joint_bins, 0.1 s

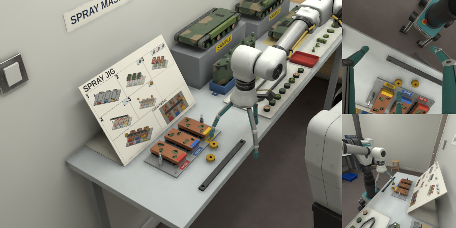R joints 113 45 -113 142 89 -74 -2, 402 -106 858, 0 1 -100, -12 99 1, 175, tips 0 -97 199, 84 48 199, -84 48 199. Torso joints 285. Base. Camera -201 721 1745, 60 -52 -61, -69 -72 -5

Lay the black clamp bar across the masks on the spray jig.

128 128 128 128 127 128 128 255 128 128 128 128 128 128 128 128 128 128 128 128 128
